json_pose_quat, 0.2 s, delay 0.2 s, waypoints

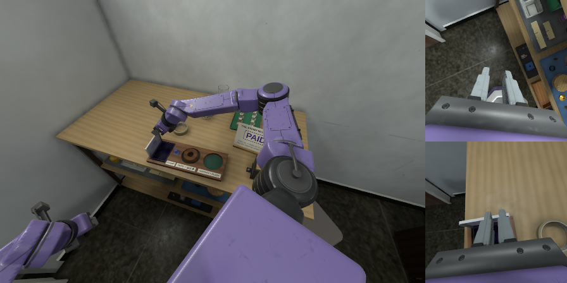R 622 -278 128, 64 28 -72, 39 -92 -1, 14. L 483 118 92, 40 -9 -91, -23 -97 0, 28. Base. Head -51 50. Camera 97 -60 653, 40 -49 -77, -78 -63 0
{"right": {"position": [0.622, -0.278, 0.128], "rotation": [0.078, -0.908, -0.186, -0.367], "gripper": 0.014}, "left": {"position": [0.483, 0.118, 0.092], "rotation": [0.022, 0.971, -0.115, 0.207], "gripper": 0.028}, "base": [0.000, 0.000, 0.000], "head": [-0.889, 0.881]}

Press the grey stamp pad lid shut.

{"right": {"position": [0.639, -0.212, 0.113], "rotation": [0.060, -0.936, -0.192, -0.288]}, "left": {"position": [0.484, 0.119, 0.091], "rotation": [0.025, 0.971, -0.111, 0.210]}}
